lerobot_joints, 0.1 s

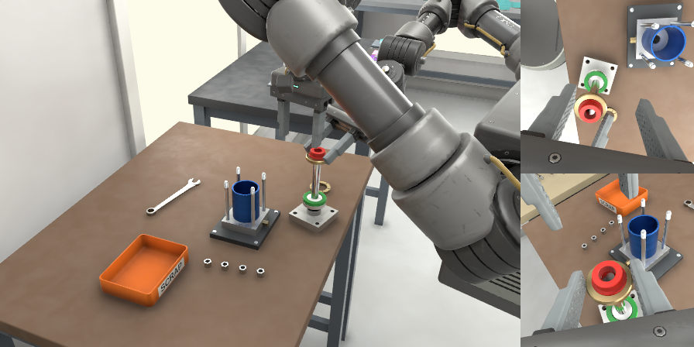R joints 108 33 -114 131 -12 -16 -78, 447 16 169, 22 84 -50, 97 -26 0, 47. L joints 131 10 -108 104 -70 36 95, 462 68 223, 0 0 -100, 100 0 0, 64. Torso joints 638. Base. Camera -3 776 658, 53 -67 -53, -78 -62 0
{"right_j1.pos": 108.0, "right_j2.pos": 33.1, "right_j3.pos": -114.3, "right_j4.pos": 131.1, "right_j5.pos": -11.6, "right_j6.pos": -16.2, "right_j7.pos": -77.7, "right_grip.pos": 43, "left_j1.pos": 130.5, "left_j2.pos": 9.6, "left_j3.pos": -107.6, "left_j4.pos": 104.5, "left_j5.pos": -69.7, "left_j6.pos": 36.1, "left_j7.pos": 95.2, "left_grip.pos": 58, "t1.pos": 637.8, "forward.pos": 0.0, "left.pos": 0.0, "turn_left.pos": 0.0}

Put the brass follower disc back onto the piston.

{"right_j1.pos": 107.2, "right_j2.pos": 33.1, "right_j3.pos": -114.4, "right_j4.pos": 131.1, "right_j5.pos": -11.4, "right_j6.pos": -16.6, "right_j7.pos": -78.5, "right_grip.pos": 31, "left_j1.pos": 130.6, "left_j2.pos": 9.6, "left_j3.pos": -107.6, "left_j4.pos": 104.6, "left_j5.pos": -69.7, "left_j6.pos": 36.0, "left_j7.pos": 95.3, "left_grip.pos": 58, "t1.pos": 637.9, "forward.pos": -0.1, "left.pos": 0.0, "turn_left.pos": 0.0}
